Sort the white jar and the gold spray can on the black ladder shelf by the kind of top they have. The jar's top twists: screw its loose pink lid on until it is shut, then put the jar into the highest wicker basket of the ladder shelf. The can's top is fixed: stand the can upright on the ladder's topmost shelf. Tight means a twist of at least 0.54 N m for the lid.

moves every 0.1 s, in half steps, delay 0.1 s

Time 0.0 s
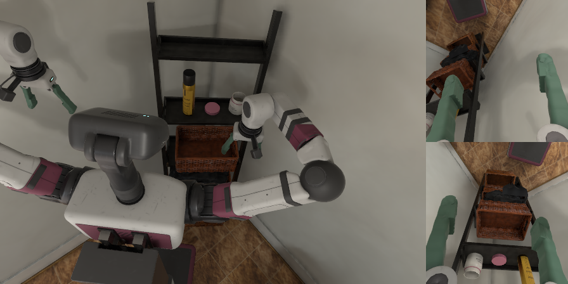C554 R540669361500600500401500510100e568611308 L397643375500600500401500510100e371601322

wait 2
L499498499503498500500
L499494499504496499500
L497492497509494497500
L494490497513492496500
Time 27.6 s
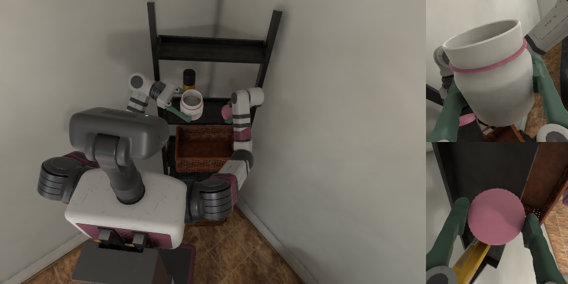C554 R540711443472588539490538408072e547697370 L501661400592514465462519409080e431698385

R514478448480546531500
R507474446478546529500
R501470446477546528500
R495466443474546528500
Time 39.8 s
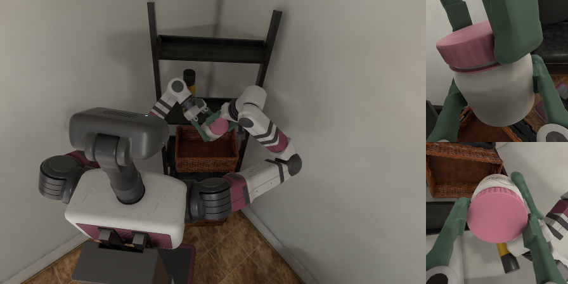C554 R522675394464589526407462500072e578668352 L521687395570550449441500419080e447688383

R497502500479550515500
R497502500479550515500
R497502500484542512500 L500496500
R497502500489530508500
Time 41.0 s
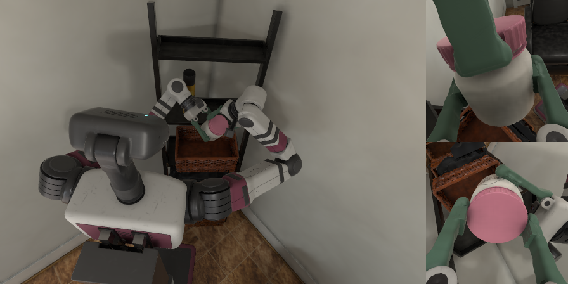C554 R522675394463589526422455544072e578669352 L521687395570550449441499419080e447688383

R499498499491518506500
R500498500491520506500
hold
R500498500497510503500
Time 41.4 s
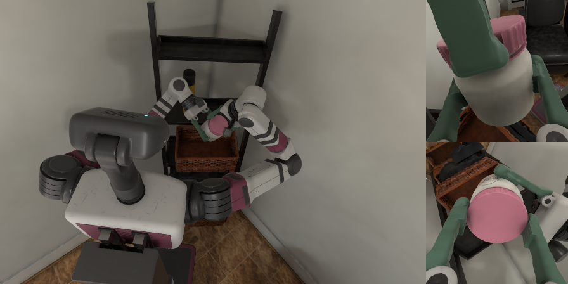C554 R522675393463589526427455551072e578669352 L520687394567549445438497421080e448686384

hold
hold
L501500501504494499515
hold
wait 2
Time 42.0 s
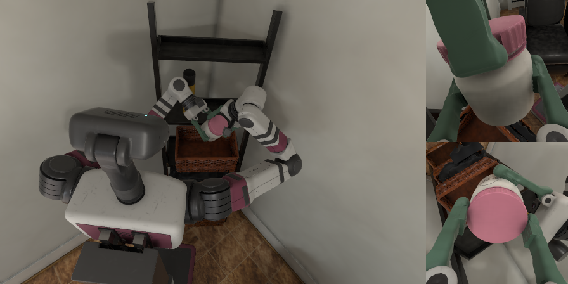C554 R522675393463589526428455553072e578669352 L520687394567550445438497421080e448686384

hold
hold
hold
hold
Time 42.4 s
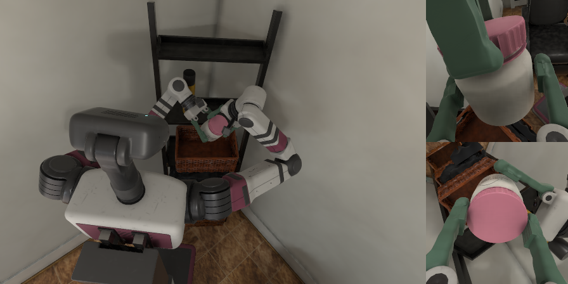C554 R522675394464589526430455556072e578669352 L521687395569550447440498420095e447687384

L496496501500500500505
L481486512
L466476522
L454468530
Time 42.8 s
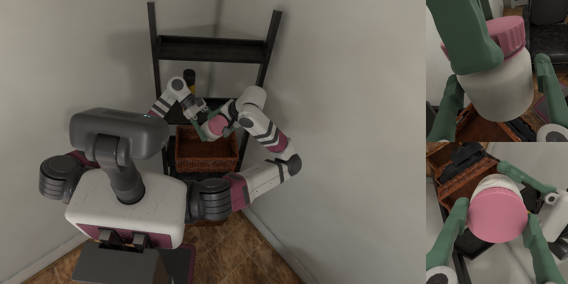C554 R522675394463589526430455555072e578669352 L519686396569550448440499420095e446686385

R501502501 L456466529501500499500
R513516507501496496500 L479476510511496497500
R525532512503492494500 L503478489521494496500
R538548516503490494500 L514460480530496496500
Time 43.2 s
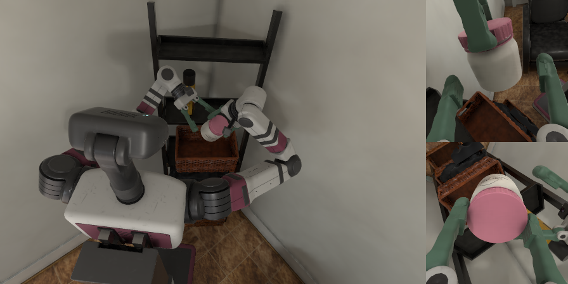C554 R523677395464590526428456554072e578670352 L511680401570551450441502419100e442683389

R549560519504488493500 L510438485534496498500
R556574524506484492500 L496428501533496499500
R556584529509482489500 L480428519527496502500
R556592535510480487500 L471438525520498500500
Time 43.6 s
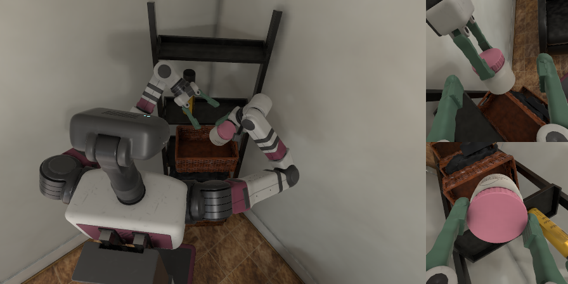C554 R532688398466591525422458547072e579680346 L513670399573559465444521420100e443678390

R553598538510480487500 L471450522514500500500
R545598540511480489500 L477462517511500500500
R535594542511480489500 L484472510508500503500
R521588541511482489500 L493486501504500501500
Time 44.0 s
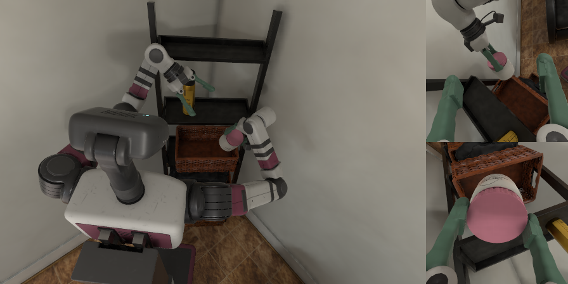C554 R544710406469592526413462532072e572697342 L508657404572564475445532423100e439667394

R506580541511482489500
R491572542510482487500
R477564542506484486500 L497500500
R465558542506484486500
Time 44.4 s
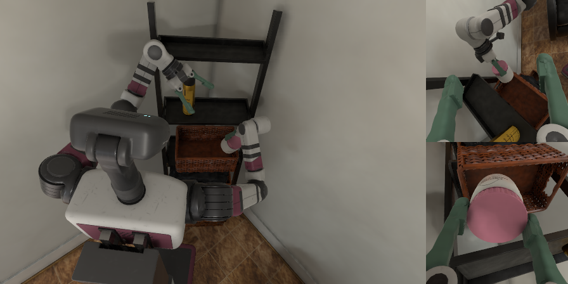C554 R548731417473592529406468514072e558711347 L507655404572565477445533424100e438666395

R456558540507482485500
R449562536506482483500
R443566530505480482500
R435574527502476482500
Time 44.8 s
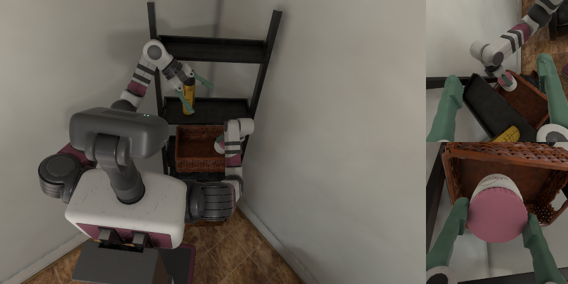C554 R539746425481594529402480500072e539718353 L506655405572565477445533424100e438666395

R430578523499474482500
R436572517496474482500
R448564509490474481500
R459554501486474483500
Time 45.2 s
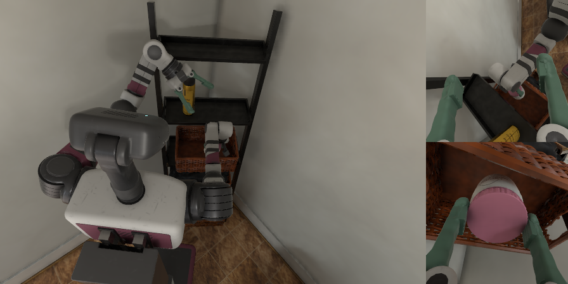C554 R526764430489597524402493482072e520719358 L506655405572565477445533424100e438666395

R470546492485476484500
R483538491487482487500
R492532494490486490500
R497530497
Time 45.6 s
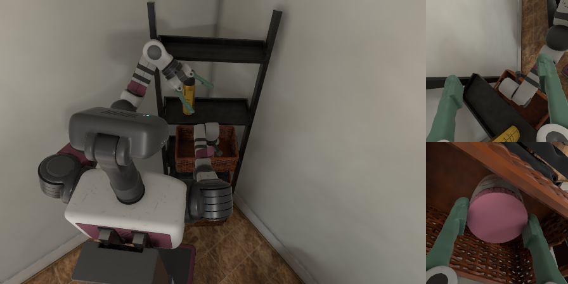C554 R520776429498599511406502465072e512715363 L506655405572565477445533424100e438666395

R499526499
R499518499
R500510500
hold
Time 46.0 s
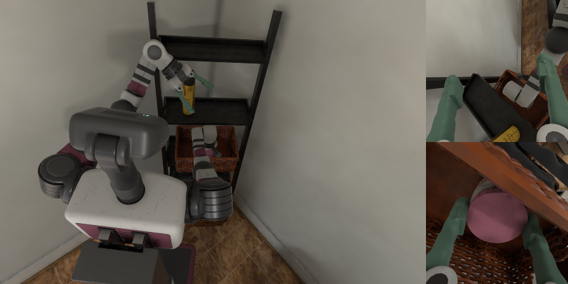C554 R519782429500600509407503462072e512713365 L506655405572565476445533424100e438666395

hold
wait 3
R500496500 L499500496
hold
hold
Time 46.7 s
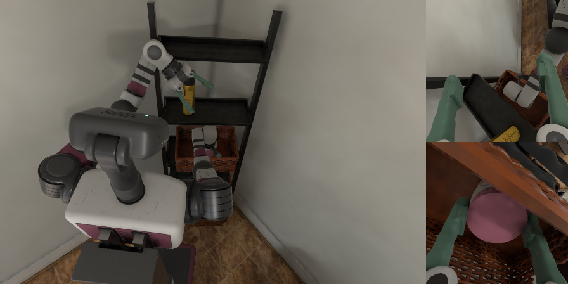C554 R519783429500600509407503462072e512712365 L506655404572565476445533424100e438666395

R499496499500500500518
hold
hold
hold
hold
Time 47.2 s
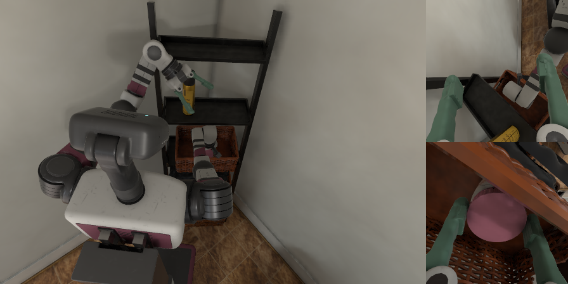C554 R519782429500600509407503462077e512712365 L506655404572565476445533424100e438666395

hold
hold
R500492500
R501480499
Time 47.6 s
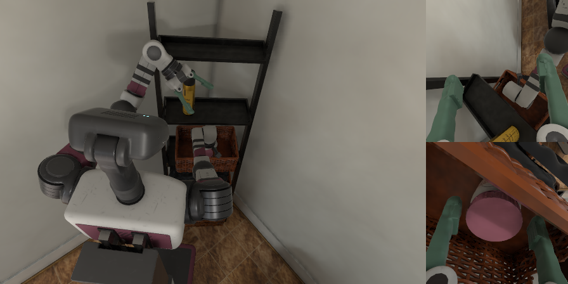C554 R519782429500600509407503462090e512712365 L506655404572565476445533424100e438666395

R500466497
R500456494
R497454494501510513500
R494458494504524530510
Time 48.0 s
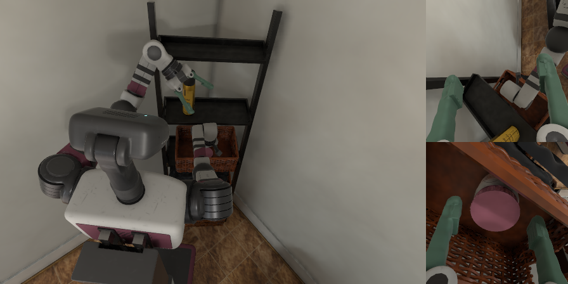C554 R519777429500600509407503462090e512714363 L506655404572565476445533424100e438666395

R496458493504530538500 L500500500
R496456487499528540500
R496452484494526540500
R493450482490526538500
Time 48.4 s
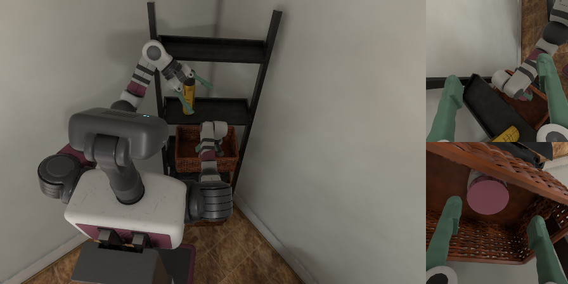C554 R518765427478597514404480481090e520718359 L506655404572565476445533424100e438666395

R490450481484524535500
R489448483480522534500
R490448487478522532500
R489448489475522532500
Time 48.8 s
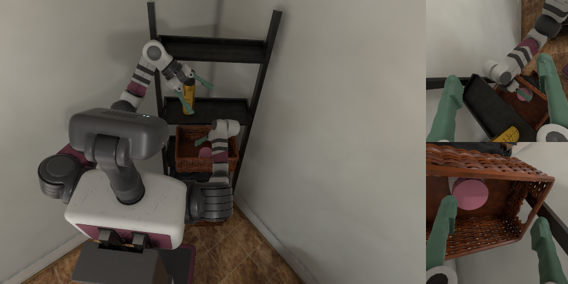C554 R516754423455589510411455502100e530718357 L506655404572565476445533424100e438666395

R489444491473522532500
R489440494471522533500
R486438497468522533500
R484434501466522533500
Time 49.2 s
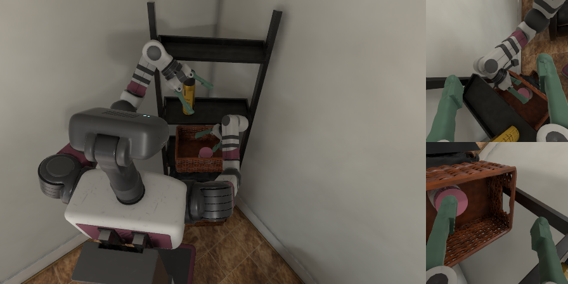C554 R514742421437577503426438527100e539713359 L506655404572565476445533424100e438666395

R484430507466524533500
R484426512464524535500
R484424521463524536500
R484424527461526535500
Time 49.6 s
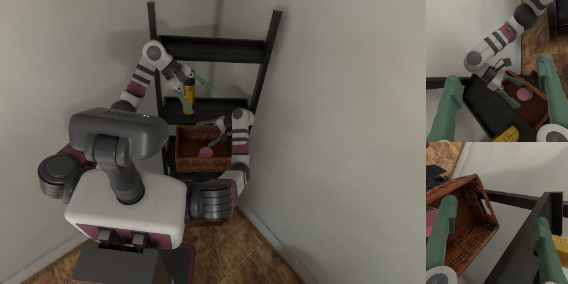C554 R510727422419559498450433556100e547706362 L506655404572565477445533424100e438666395

R485424531463526533500
R485424537463524533500
R487426541460524533500
R487426544460524533500
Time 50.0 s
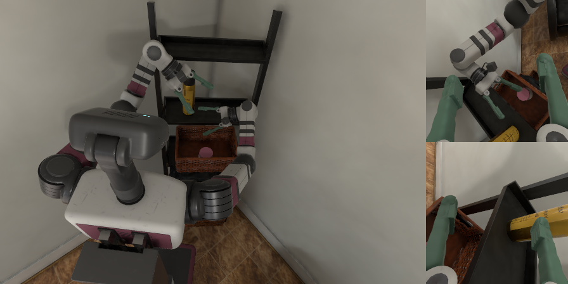C554 R507710429407536501480445581100e549699367 L506655404572565477445533424100e438666395

R488426545461522535500
R488428548461522535500
R488434548463520531500
R489440544468518528500
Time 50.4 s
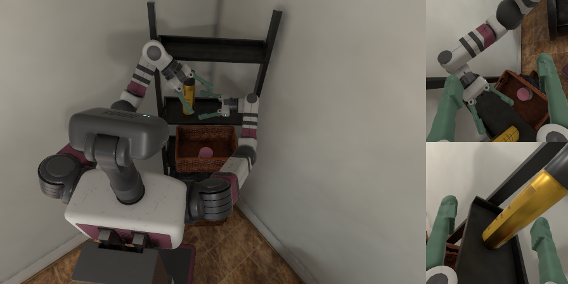C554 R505695438402515509504467594100e549692372 L506655404572565477445533424100e438666395

R491448539473514524500
R492458532476512521500
R495476521486508514500
R498490507
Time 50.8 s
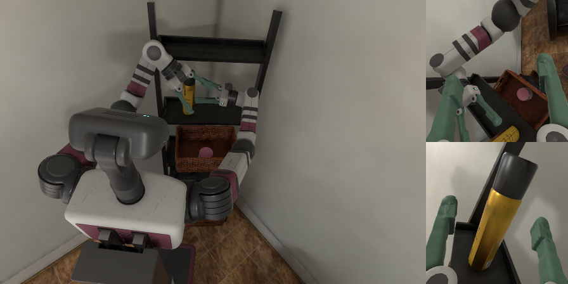C554 R503682448402497520521496598100e547688376 L506655404572565477445533424100e438666395

hold
hold
hold
hold
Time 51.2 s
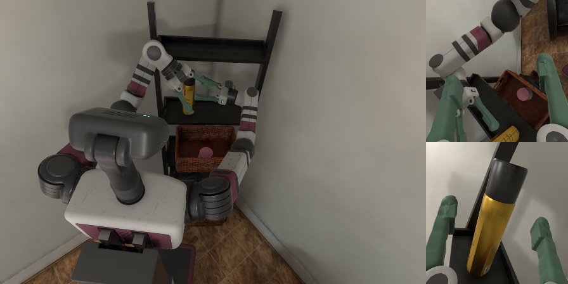C554 R502681449402495522522498598100e547687376 L506655404572565476445533424100e438666395

hold
R499504499
hold
hold
hold
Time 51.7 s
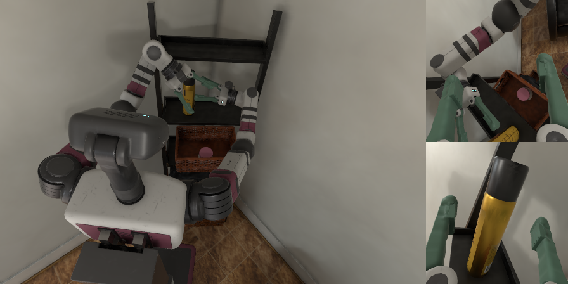C554 R502681449403495522522498598100e547688376 L506655404572565476445533424100e438666395

R493518501499504501476
R486538503499510501500
R477544502500512500500
R472538505501510501500
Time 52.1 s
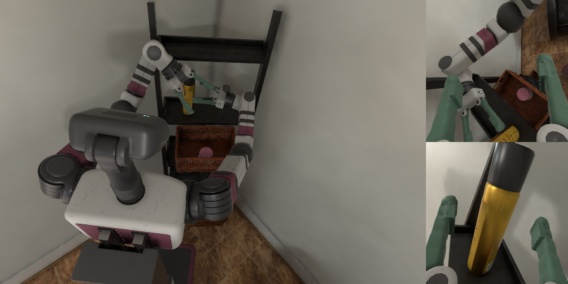C554 R500687450404495526527498596100e546692374 L506655404572565476445533424100e438666395

R462522509501506501500
R456506515
R460498514
R470498509
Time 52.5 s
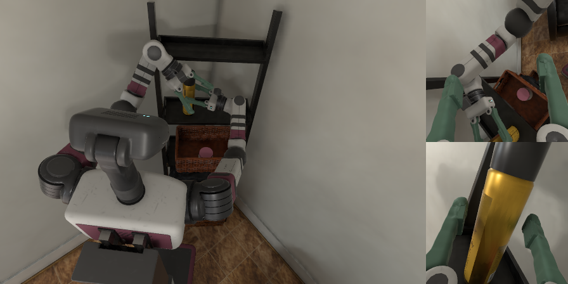C554 R493691452405494530530498595076e541697373 L506655404572565477445533424100e438666395

R486498503
hold
R501500499
R501500499500502500462
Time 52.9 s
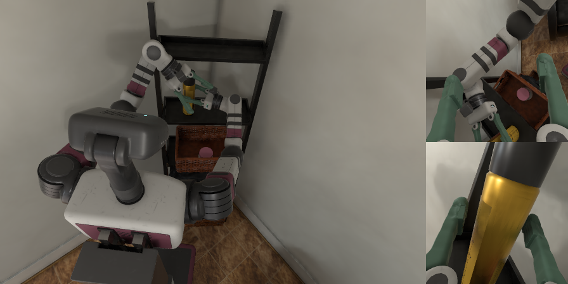C554 R489690453405494530530498595076e538697374 L506655404572565476445533424100e438666395

R500500500
R499500501500500500500
hold
hold
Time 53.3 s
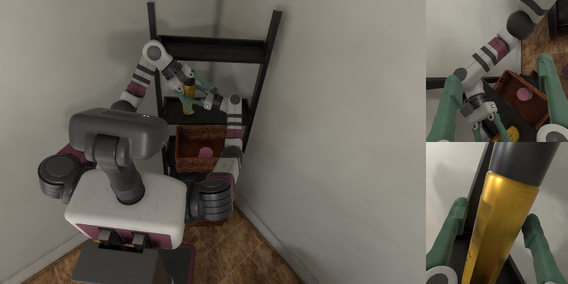C554 R489690453405494530531498595072e538698374 L506655404572565476445533424100e438666395

hold
hold
hold
hold
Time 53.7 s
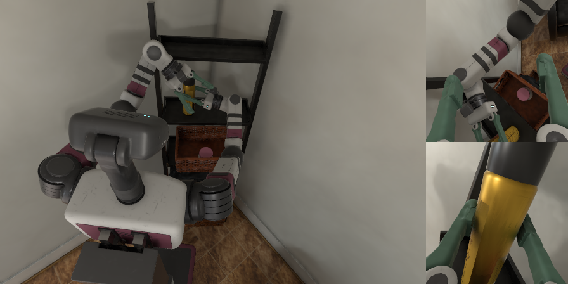C554 R489690453405494530531498595050e538697374 L506655404572565476445533424100e438666395

hold
hold
hold
hold
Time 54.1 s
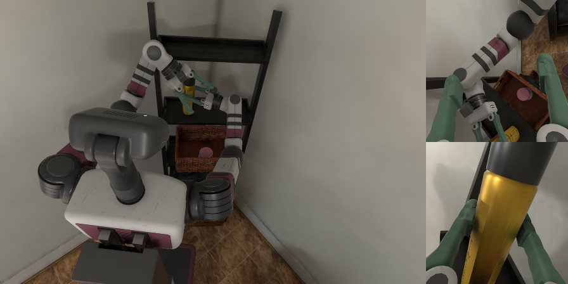C554 R489690453405494530531498595049e538697374 L506655404572565476445533424100e438666395

hold
R500486494
R503472489
R513462473500496500500
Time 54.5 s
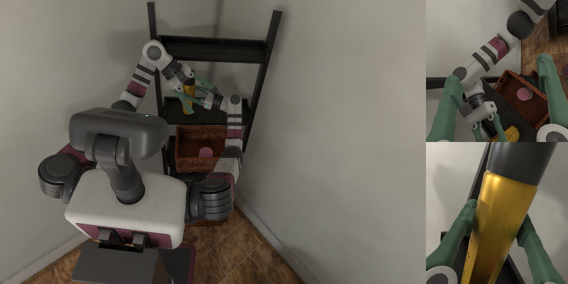C554 R489690453405494530531498595049e538698374 L506655404572565476445533424100e438666395

R526454458501494501500
R546446444501494501500
R563436436501492501500
R567420446
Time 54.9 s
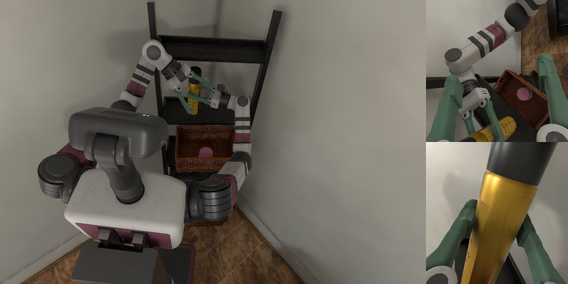C554 R497678443404495527527498596049e546699369 L506655405572565476445533424100e438666395

R564402463500498500500
R557390478500502500500
R548384487
R538376494501504501500
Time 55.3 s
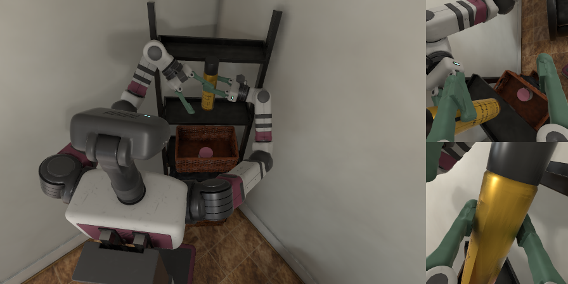C554 R510660436404495527527498596049e562689364 L507655404572565476445533424100e438666395

R531376498500508500500
R527374502500510500500
R522374509501510501500
R518376519501514501500
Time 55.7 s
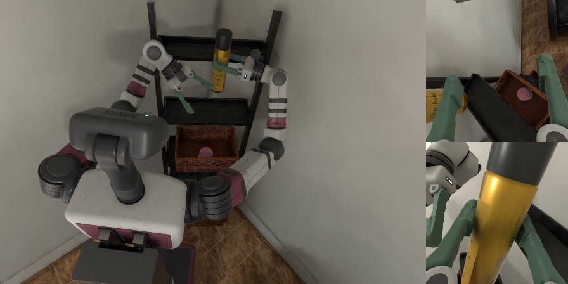C554 R518630436405496532532498595049e567671367 L506655404572565477445533424100e438666395

R515380530500518503500
R511398548500520503500
R506422569501524501500
R501462585501524501500
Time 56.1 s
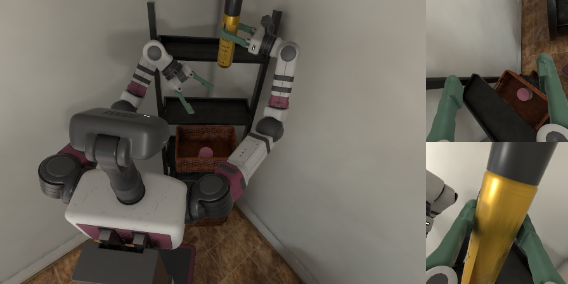C554 R522608442409495542542498591049e561652373 L506655404572565477445533424100e438666395

R499496590501524501500
R497516572500518500500
R498522547
R500520525
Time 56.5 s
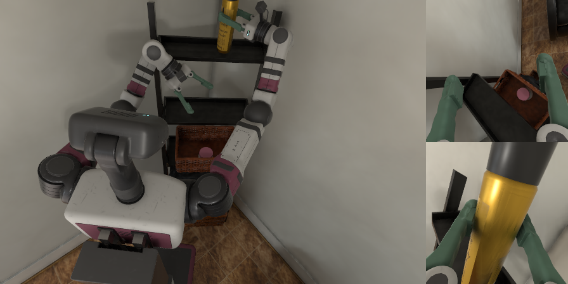C554 R521605459417494555555498584049e550641379 L506655405572565477445533424100e438666395

R500516508
R500512500
R499510499
hold
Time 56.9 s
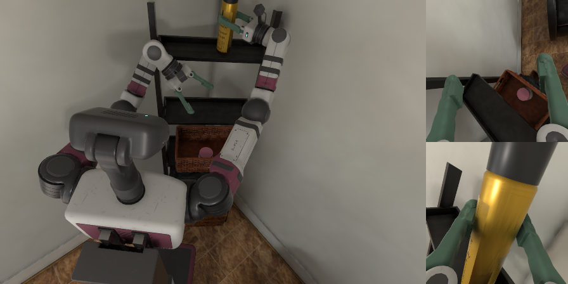C554 R522609463417494556556498583049e548640380 L506655404572565476445533424100e438666395

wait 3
R499500499
R499500499500500500531
hold
hold
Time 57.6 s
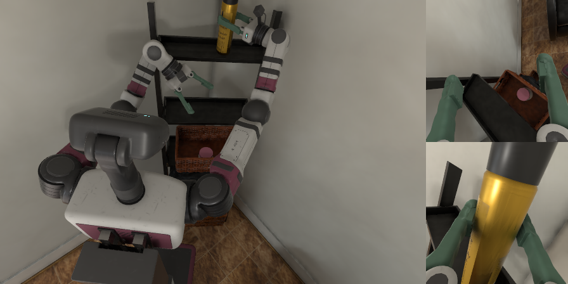C554 R522609463417494556556498583049e548641380 L506655404572565476445533424100e438666395

hold
hold
hold
hold
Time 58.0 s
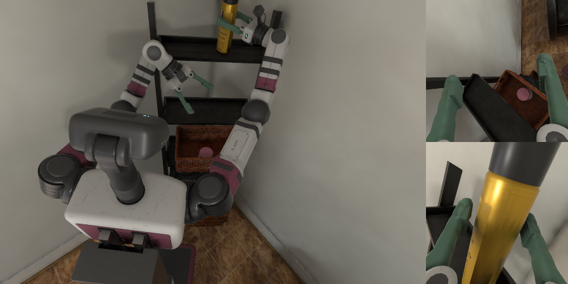C554 R521609463417494556556498583070e548641380 L506655404572565476445533424100e438666395

hold
hold
R500500500
R509500494
R523502483
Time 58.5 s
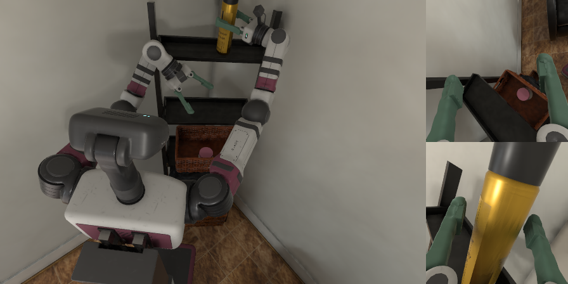C554 R522609463417494556556498583080e548641380 L506655404572565477445533424100e438666395

R540502472
R553502463
R557504456
R555504447
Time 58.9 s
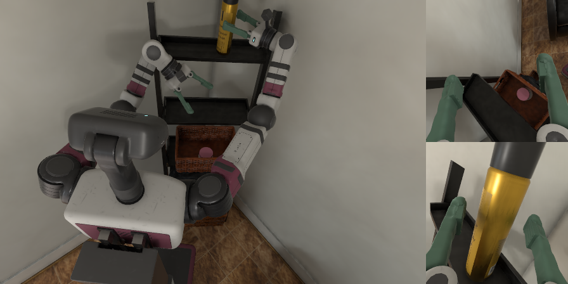C554 R527610459417494556556498583080e555644377 L506655404572565476445533424100e438666395

R545502446
R536502451
R529502461
R523502469
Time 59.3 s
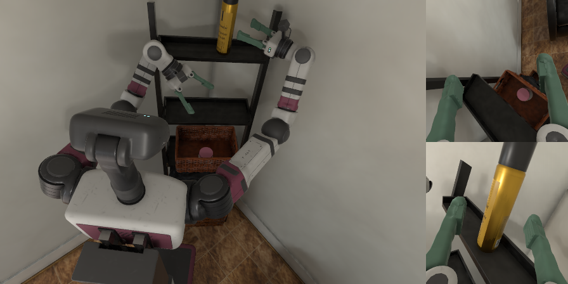C554 R540610447418494556556498583080e566650369 L506655404572565476445533424100e438666395

R514500480
hold
R500500500
hold
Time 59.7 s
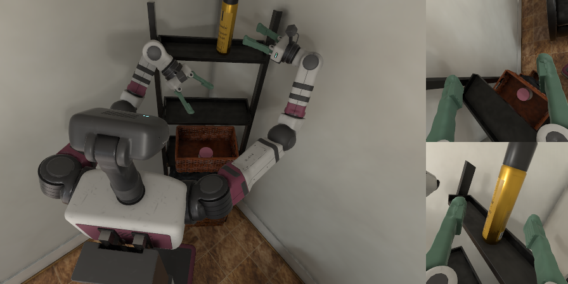C554 R544611442417494556556498583080e569651365 L506655404572565476445533424100e438666395

hold
hold
hold
hold
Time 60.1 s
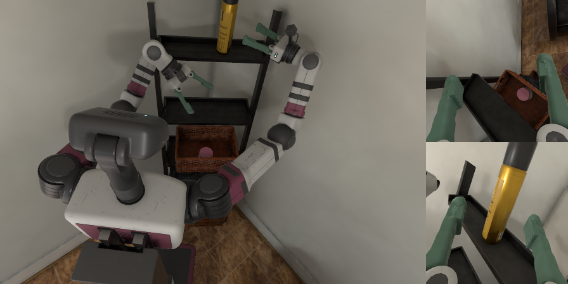C554 R543611442417494556556498583080e569651365 L506655404572565476445533424100e438666395

hold
hold
hold
hold
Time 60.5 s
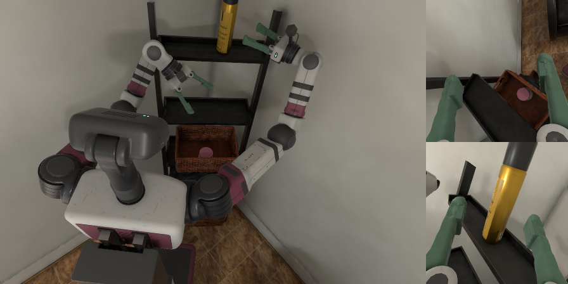C554 R544611442417494556556498583080e569651365 L506655404572565477445533424100e438666395

hold
hold
hold
hold
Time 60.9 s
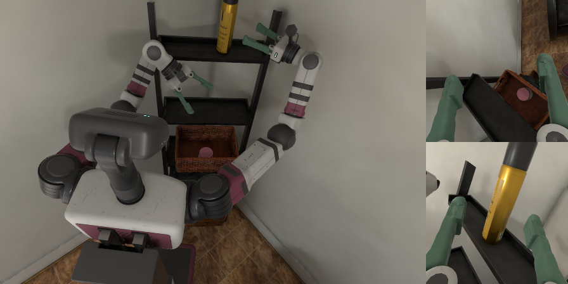C554 R544611442417494556556498583080e569651365 L506655404572565477445533424100e438666395

done
